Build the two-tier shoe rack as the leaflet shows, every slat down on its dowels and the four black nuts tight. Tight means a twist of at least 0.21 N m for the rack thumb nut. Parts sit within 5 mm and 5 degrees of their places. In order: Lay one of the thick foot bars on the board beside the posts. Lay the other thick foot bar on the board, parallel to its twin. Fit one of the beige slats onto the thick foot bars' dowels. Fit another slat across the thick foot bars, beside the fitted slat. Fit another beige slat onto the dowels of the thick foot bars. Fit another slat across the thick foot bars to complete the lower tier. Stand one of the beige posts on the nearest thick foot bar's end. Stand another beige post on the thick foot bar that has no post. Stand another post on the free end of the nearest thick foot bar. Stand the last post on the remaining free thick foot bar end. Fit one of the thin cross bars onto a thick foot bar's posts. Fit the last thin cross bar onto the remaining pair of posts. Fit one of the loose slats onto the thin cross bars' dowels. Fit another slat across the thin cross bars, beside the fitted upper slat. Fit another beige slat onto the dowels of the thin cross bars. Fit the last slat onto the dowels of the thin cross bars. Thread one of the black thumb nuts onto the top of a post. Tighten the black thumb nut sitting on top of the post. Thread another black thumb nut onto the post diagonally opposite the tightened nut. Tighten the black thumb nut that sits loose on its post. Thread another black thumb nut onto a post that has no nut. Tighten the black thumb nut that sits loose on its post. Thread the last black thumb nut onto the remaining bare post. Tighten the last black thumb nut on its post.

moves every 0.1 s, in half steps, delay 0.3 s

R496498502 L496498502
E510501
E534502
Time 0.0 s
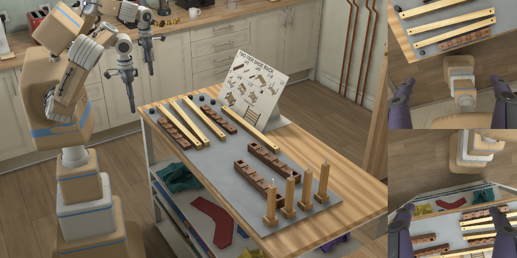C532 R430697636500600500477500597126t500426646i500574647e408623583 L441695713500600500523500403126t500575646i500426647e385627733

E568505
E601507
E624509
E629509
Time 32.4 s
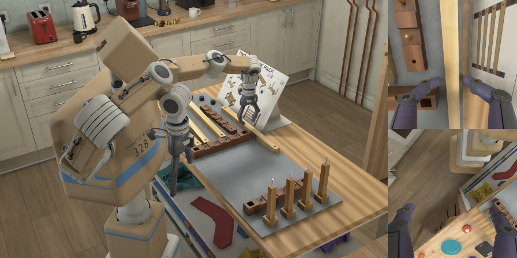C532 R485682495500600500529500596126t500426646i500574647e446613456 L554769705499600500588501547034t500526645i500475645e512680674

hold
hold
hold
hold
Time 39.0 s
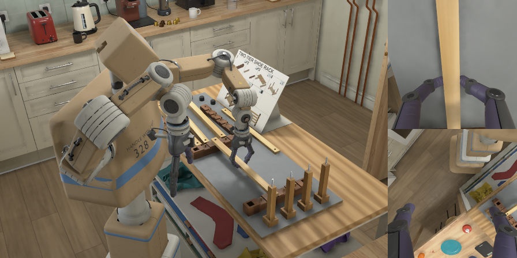C532 R485682495500600500529500596126t500426646i500574647e446614456 L538768621500600500588500547020t500518645i500480646e520674664

L500500500
L492500497
L489500494
hold
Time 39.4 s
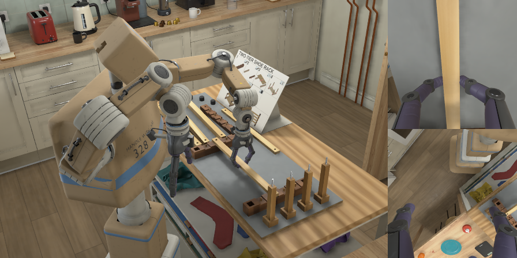C532 R485682495500600500529500596126t500426646i500574647e446614456 L539768621500600500588500547020t500517645i500480646e520674664

L496500499
L500502500
L500502500
L498500499
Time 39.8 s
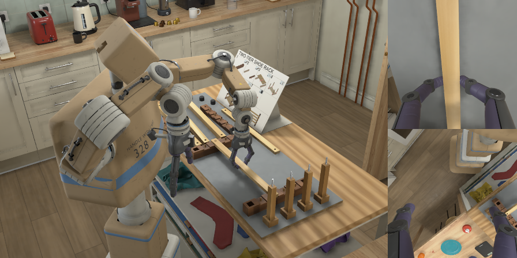C532 R485682495500600500529500596126t500426646i500574647e446614456 L538769621500600500588500547020t500518645i500480646e520674664

hold
hold
L498496499
hold
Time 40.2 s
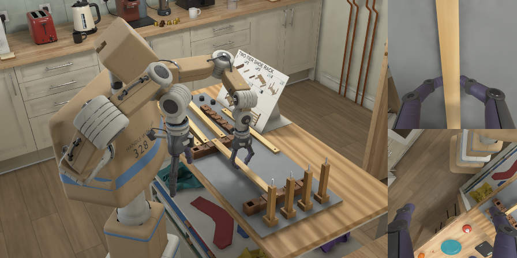C532 R484682495500600500529500596126t500426646i500574647e446614456 L538770621500600500588500547020t500518645i500480646e520675664

hold
hold
hold
hold
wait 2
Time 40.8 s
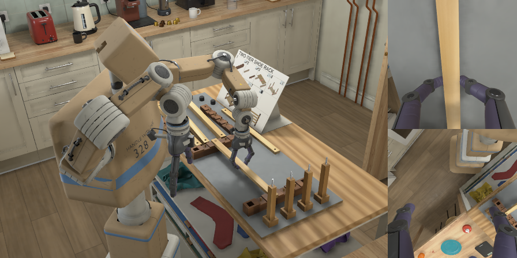C532 R485682495500600500529500596126t500426646i500574647e446614456 L538770621500600500588500547020t500518645i500480646e520675664

Lt500475488i500539478
Lt500490496i500517494
Lt500501500i500499500
Lt500503500i500497500
Lt500504500i500496500
Lt500509500i500493500
Li500493500
Lt500505500i500496500
L496496499i500499500
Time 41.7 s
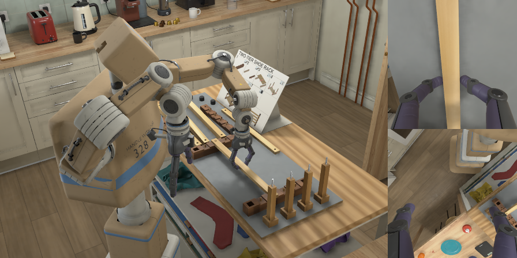C532 R485682495500600500529500596126t500426646i500574647e446614456 L538769621500600500588500547027t500521646i500477646e520675664

L498488499
L499476502
L499454508
L501436522e491456520
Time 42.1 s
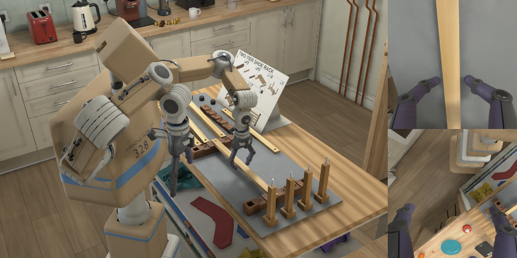C532 R485682495500600500529500596126t500426646i500574647e446614456 L538769621500600500588500547040t500528646i500471646e520675664

L507446551e478458537
L512472585e464478553
L515494603e458496559
L516502605e457502550
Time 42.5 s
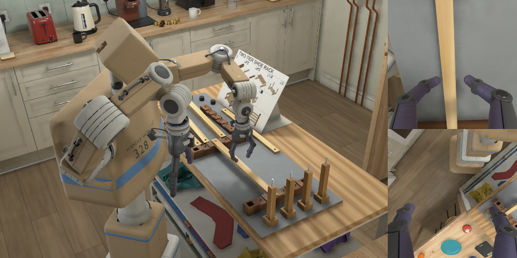C532 R485682495500600500529500596126t500426646i500574647e446614456 L539760624500600500588500547040t500528646i500471646e519670667

L517504603e462504542
L517504603e466504537
L517504603
L517504602
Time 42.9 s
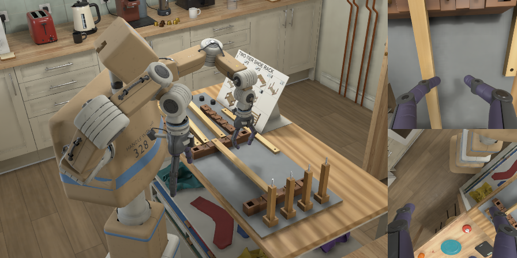C532 R485682495500600500529500596126t500426646i500574647e446614456 L543759645500600499588501547040t500528646i500471646e510667678

L517504603
L515504601
L515504601
L517504602
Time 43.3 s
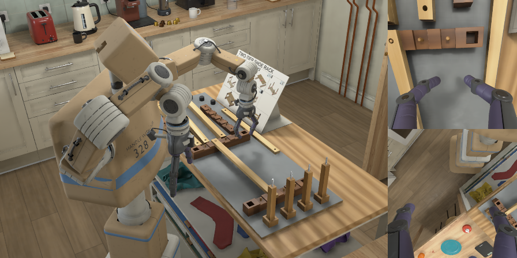C532 R485682495500600500529500596126t500426646i500574647e446614456 L547760667499600499588501547040t500528646i500471646e503668685

L516504599
L515504596
L513502579
L510500556
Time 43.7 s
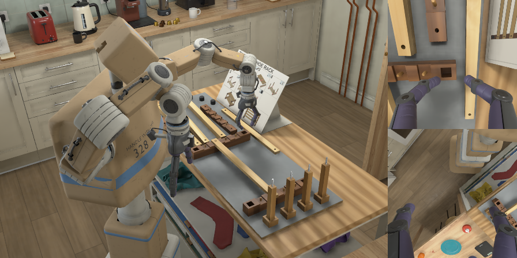C532 R485682495500600500529500596126t500426646i500574647e446614456 L551762689499600499588501547040t500528646i500471646e502669686

L505498529
hold
hold
L497496497
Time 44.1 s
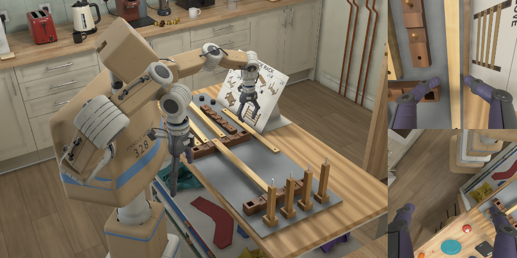C532 R485682495500600500529500596126t500426646i500574647e446614456 L554763705500600499588501547040t500528646i500472646e508673680

L497498497
L498510495
L498526495
L498544495
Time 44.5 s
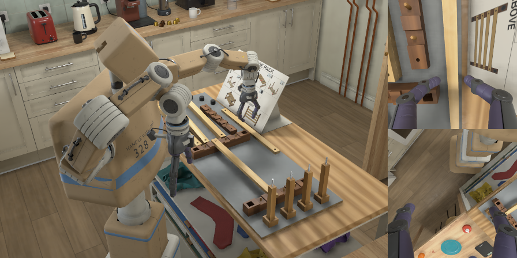C532 R485682495500600500529500596126t500426646i500574647e445614456 L554763705500600500588500547040t500528646i500472646e509673679

L498556495
L498550495
L497532497
L496514499
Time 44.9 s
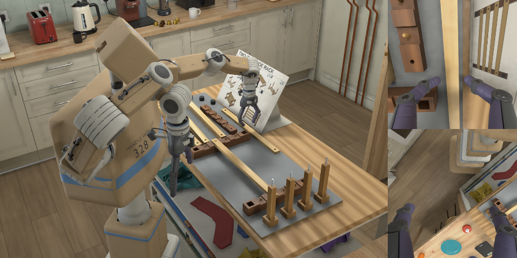C532 R485682495500600500529500596126t500426646i500574647e446614456 L554771704499600500588501547040t500528646i500472646e511677676

hold
hold
hold
Lt500496500i500504500
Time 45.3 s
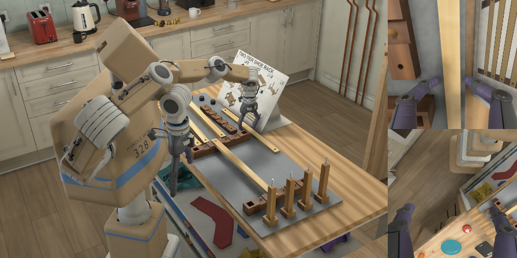C532 R485682495500600500529500596126t500426646i500574647e446614456 L554777704500600500588501547040t500528646i500471646e512684673

hold
Lt500496500
Lt500496500i500505500
Lt500496500
Lt500496500i500505500
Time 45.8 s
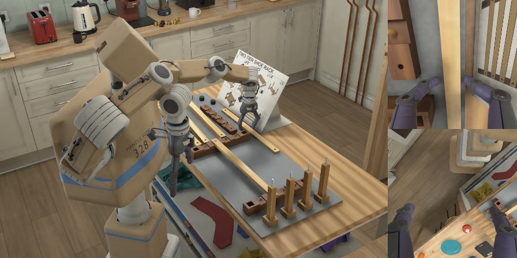C532 R485682495500600500529500596126t500426646i500574647e446614456 L554777704500600500588501547037t500526646i500472646e512684673

Lt500499500i500499500
Lt500494498i500511497
Lt500482493i500528489
Lt500472486i500542478
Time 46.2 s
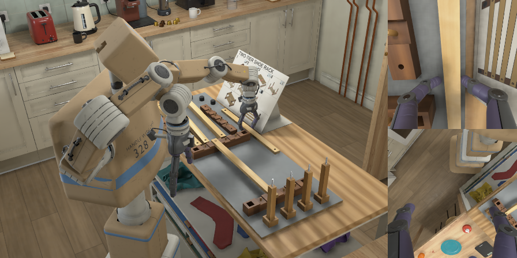C532 R485682495500600500529500596126t500426646i500574647e446614456 L554777704500600500588501547031t500521646i500474647e512684673

L497494497t500470484i500543475
L495484496t500470483
L494470494
L494446481t500470484
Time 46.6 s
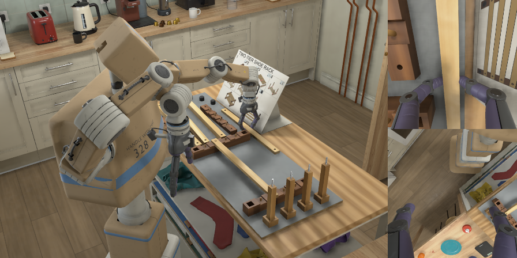C532 R485682495500600500529500596126t500426646i500574647e446614456 L554778704500600500588500547021t500518645i500479645e512684673

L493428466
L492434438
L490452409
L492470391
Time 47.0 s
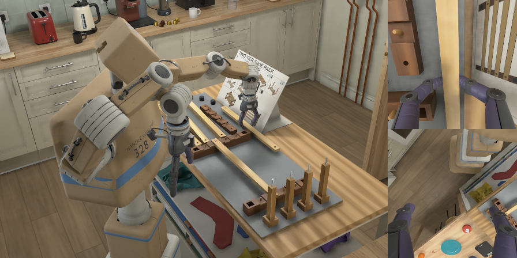C532 R485682495500600500529500596126t500426646i500574647e445614456 L554772703500600500588500547021t500517644i500479645e510679677

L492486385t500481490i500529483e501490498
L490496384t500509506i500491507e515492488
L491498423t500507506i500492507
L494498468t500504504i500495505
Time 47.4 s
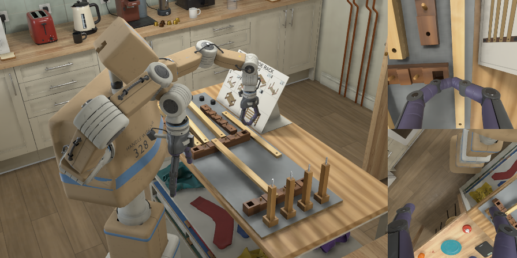C532 R484682495500600500529500596126t500426646i500574647e446614456 L553762687501600501588499547000t500505640i500495639e504671684

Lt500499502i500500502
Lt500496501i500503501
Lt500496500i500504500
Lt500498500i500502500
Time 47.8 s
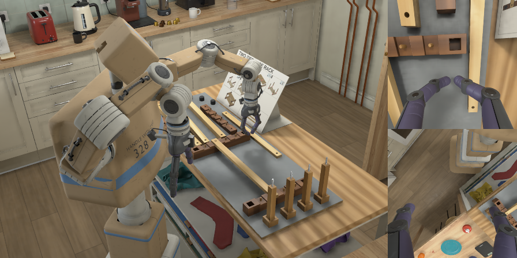C532 R485682495500600500529500596126t500426646i500574647e446614456 L552762671500600501588500547006t500511645i500488646e505670683

L497496508t500515500i500487500
L498496525t500522500i500481500
L499496551t500519500i500482500
L500498572
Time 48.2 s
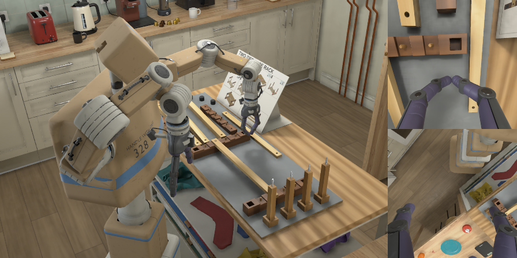C532 R485682495500600500529500596126t500426646i500574647e446614456 L552762671500600500588500547000t500507646i500491647e505670683

L502498585
L500498589
L499498576
L500498553
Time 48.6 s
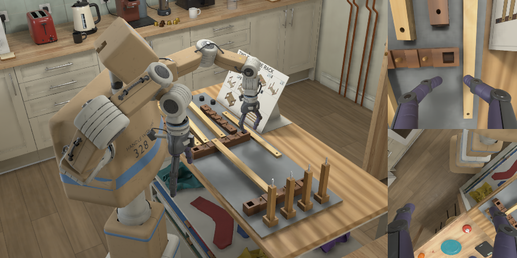C532 R485682495500600500529500596126t500426646i500574647e446614456 L553762681500600500588500547038t500528646i500474647e504670684

L499498532
hold
hold
hold
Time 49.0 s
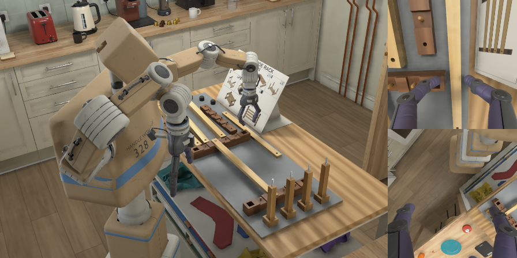C532 R485682495500600500529500596126t500426646i500574647e446614456 L553763697500600499588501547040t500529646i500472647e506671682

hold
hold
L495496496
hold
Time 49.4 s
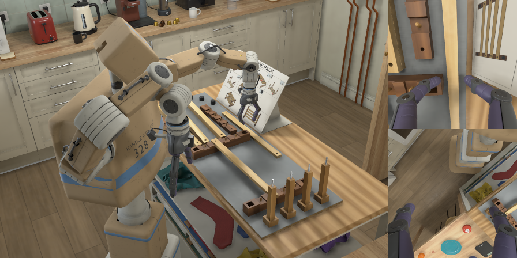C532 R485682495500600500529500596126t500426646i500574647e446614456 L554763699500600500588500547040t500529646i500472647e506672682

hold
L496498499
L496512499
L496528499
L496548499
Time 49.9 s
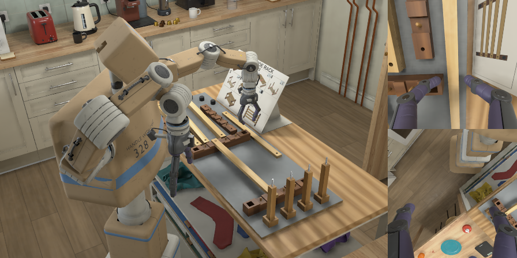C532 R485682495500600500529500596126t500426646i500574647e446614456 L553763698500600500588500547040t500529646i500472647e506672682

L496558499
L496550499
L498532499
L496514499
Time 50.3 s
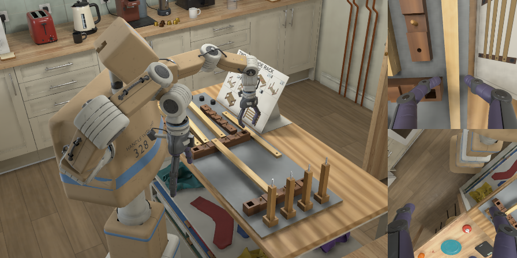C532 R485682495500600500529500596126t500426646i500574647e446614456 L553769698500600500588500547040t500529646i500472647e507675680

hold
hold
hold
Lt500494500i500505500
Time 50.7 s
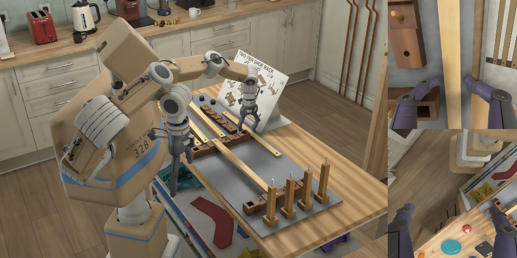C532 R485682495500600500529500596126t500426646i500574647e446614456 L553777699500600500588500547040t500529646i500472647e509680677

hold
hold
Lt500494500i500505500
Lt500494499i500505500
Lt500493499i500505500
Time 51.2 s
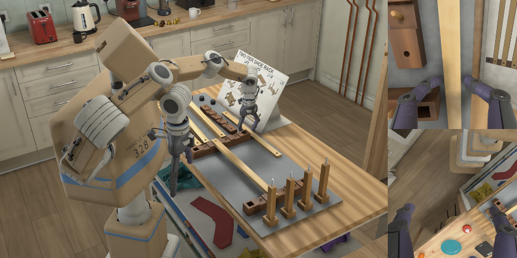C532 R485682495500600500529500596126t500426646i500574647e446614456 L553777699500600500588500547035t500526647i500475647e509680678

Lt500493499i500500499
Lt500494498i500508497
Lt500482492i500527488
Lt500471485i500542476
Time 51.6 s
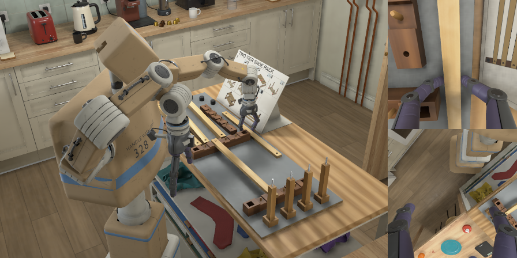C532 R485682495500600500529500596126t500426646i500574647e446614456 L553777699500600500588500547026t500522646i500479647e509680678

L495494496t500468483i500545472
L497482497
L497466497t500469483
L497440497
L495420490
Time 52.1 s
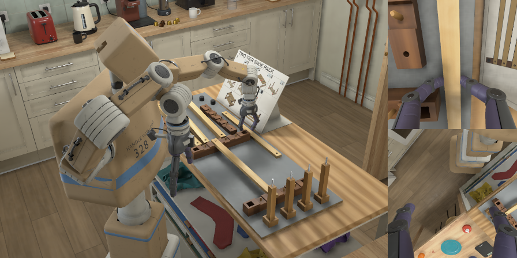C532 R485682495500600500529500596126t500426646i500574647e446614456 L553777699500600500588500547021t500519645i500481645e509680678

L493426459
L491444425
L490470401
L489488392e501488496
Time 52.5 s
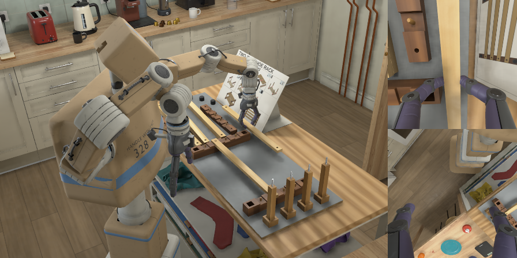C532 R485682495500600500529500596126t500426646i500574647e445614456 L554769698500600500588500547021t500519645i500481645e506674682

L489498388
L489500386
L489502388
L489500388
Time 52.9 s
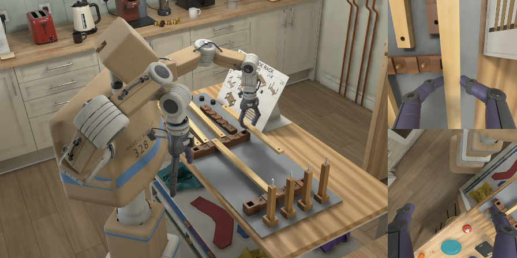C532 R485682495500600500529500596126t500426646i500574647e446614456 L552760680500600501588499547021t500519645i500481645e503669685

L488500390
L489500388
L491502393
L490504401
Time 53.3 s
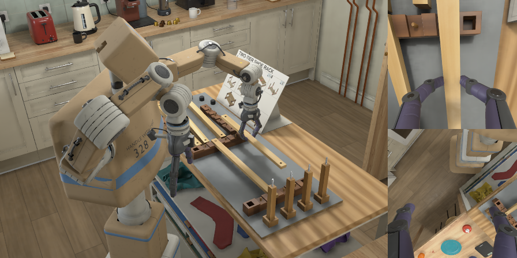C532 R485682495500600500529500596126t500426646i500574647e446614456 L551761660500600501588500547021t500519645i500481645e508670680

L491506429e527502459
L493508453e520504469
L495504477e510502482
hold
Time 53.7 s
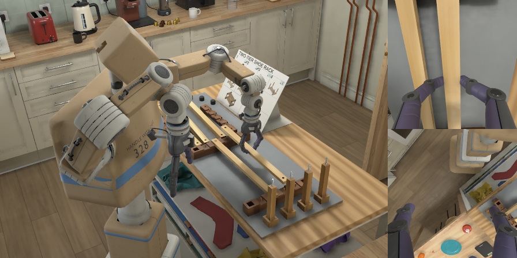C532 R485682495500600500529500596126t500426646i500574647e446614456 L549762635500600501588500547021t500519645i500481645e516671670

L498496499498500499500
hold
L498496499
L499500502498500499500
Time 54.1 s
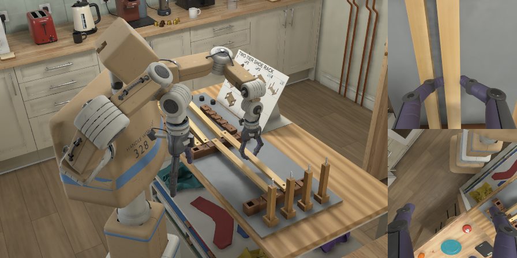C532 R485682495500600500529500596126t500426646i500574647e446614456 L548764628500600500588500547021t500519645i500481645e519672666

L501504503497500497500
L499506502
L497506501
L498504499
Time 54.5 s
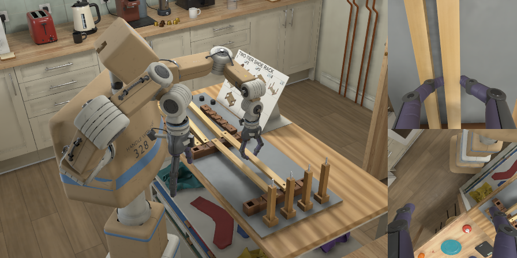C532 R485682495500600500529500596126t500426646i500574647e446614456 L549764629500600499588500547021t500519645i500481645e518672667

L497504497
L497504497
L498504499
L500502500
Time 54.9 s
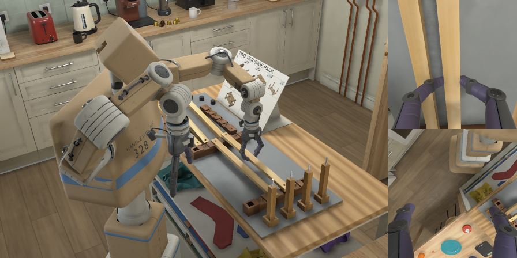C532 R485682495500600500529500596126t500426646i500574647e446614456 L549766629501600498588500547021t500519645i500481645e518673668

L503500503
L499500502
L496500499
L491498495
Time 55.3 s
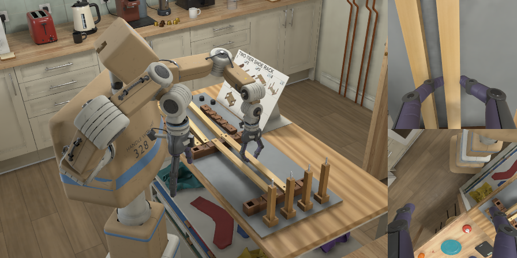C532 R485682495500600500529500596126t500426646i500574647e446614456 L549767629501600498588500547020t500518645i500481645e518674667

L487498493
L491498497
L498500499
L501500503
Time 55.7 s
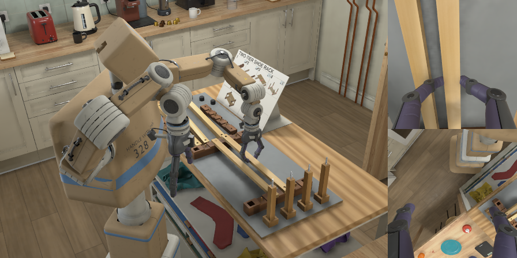C532 R485682495500600500529500596126t500426646i500574647e446614456 L549768629501600498588500547020t500519645i500481645e518674667

L504498501
L502500501
L498502499
L496502499
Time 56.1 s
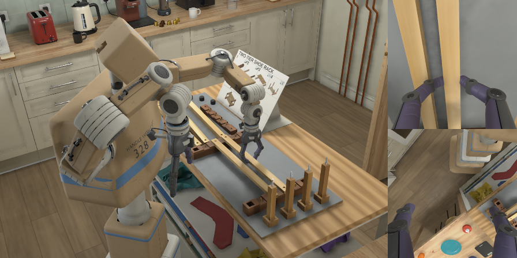C532 R485682495500600500529500596126t500426646i500574647e445614456 L549768629501600498588500547020t500518645i500481645e518674667

L496500499
L496502499
hold
hold
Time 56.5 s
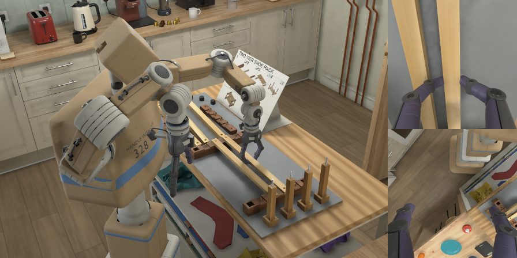C532 R485682495500600500529500596126t500426646i500574647e446614456 L549769629501600498588500547020t500518645i500481645e518675667

hold
L498496499
hold
hold
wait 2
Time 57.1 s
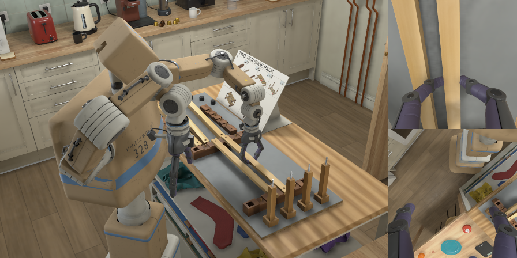C532 R485682495500600500529500596126t500426646i500574647e446614456 L549769629501600498588500547020t500518645i500481645e518675667

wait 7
Lt500474487i500540478
Lt500488496i500518493
Lt500501500i500500501
Lt500503500i500498500
Lt500504500i500496500
Lt500507500i500494500
Lt500507500i500493500
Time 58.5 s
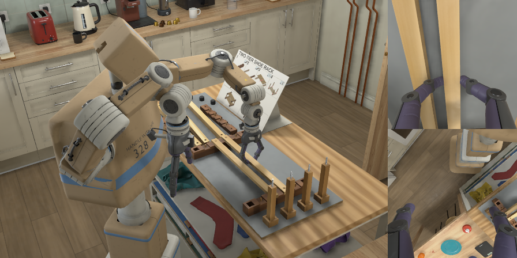C532 R485682495500600500529500596126t500426646i500574647e446614456 L549769629501600498588500547023t500519645i500480646e518674667

Li500495500
L496496499t500502500
L494488498t500500501i500497501
L494478498i500497501
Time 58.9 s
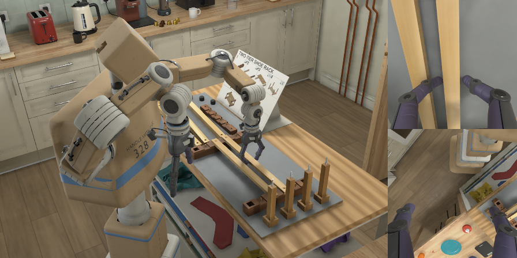C532 R485682495500600500529500596126t500426646i500574647e446614456 L549769629501600498588500547035t500527645i500475646e518675667

L496466499
L498460499i500501500
L498468499i500501500
hold
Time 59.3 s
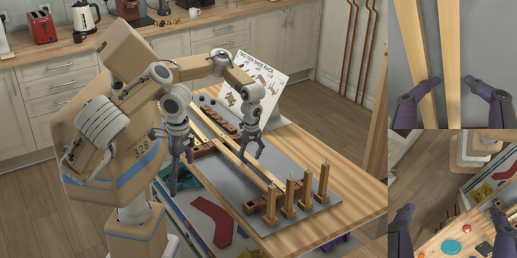C532 R485682495500600500529500596126t500426646i500574647e446614456 L549767629501600498588500547040t500528646i500472647e518674667

hold
hold
hold
hold
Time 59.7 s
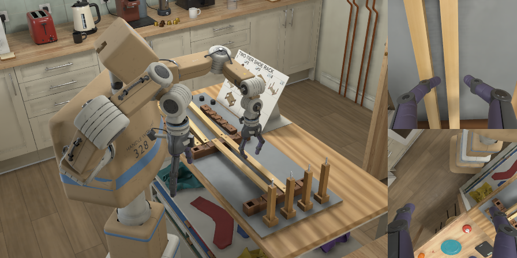C532 R485682495500600500529500596126t500426646i500574647e446614456 L549762629501600498588500547039t500528646i500472647e518671668

R496492499 L496490499
R496480499e501482503 L496478499e501498496
R496466499e504466501 L497464497e501490498
R496452499e503456503 L498452499e499480497
R496446499e500454506 L498446499e501474498
R496450499e501456504 L496450499e501472496
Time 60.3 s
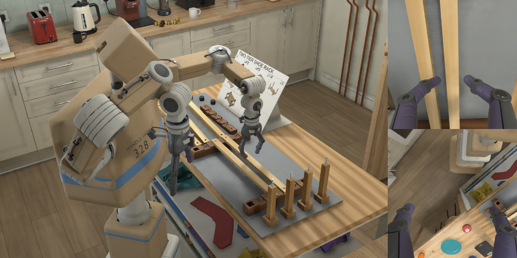C532 R485680495500600500529500596126t500426646i500574647e445612457 L549760629501600498588500547039t500528646i500472647e517671669

R496458499e503458503 L496456499e502472494
R496456499e503458503 L496454499e502470494
R496456499e504460501 L496456499e502470494
R496456499e504458501 L496454499e502468494
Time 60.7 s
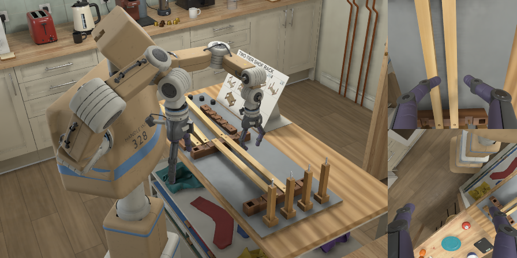C532 R485670495500600500529500596126t500426646i500574647e445603457 L549750629501600498588500547039t500528646i500472647e517666669

R496460499e504460501 L496456499e502470494
R496460499e504460501 L496458499e502468494
R496460499e504460499 L496460499e503466492
R496468499e508464496 L499466497500500500500e503464492
